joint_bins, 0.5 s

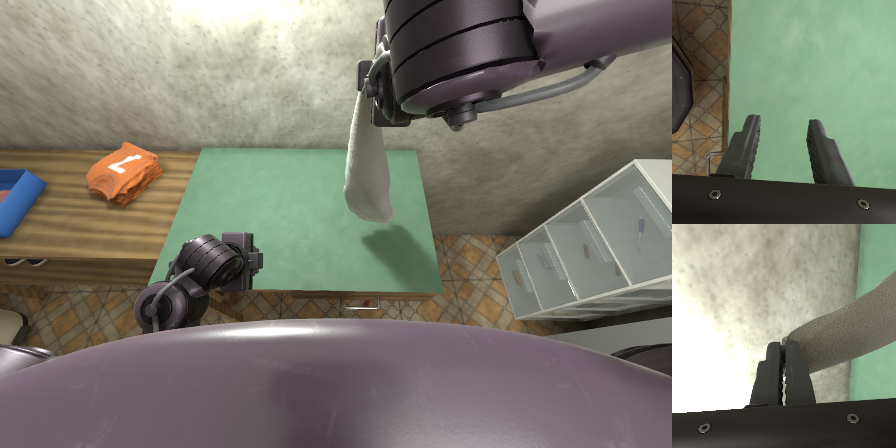R joints 146 24 -114 128 -72 -18 102, 514 -73 535, 87 -1 -50, -50 0 -87, 3. L joints -33 -1 3 143 -40 -88 -52, 336 192 212, 38 1 -93, 93 2 38, 38. Torso joints 826. Base. Head 0 60. Camera 120 -1 760, 50 0 -87, 0 -100 0

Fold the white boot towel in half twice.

127 130 127 128 129 127 126 0 130 130 126 127 128 126 130 87 128 85 220 128 128 128
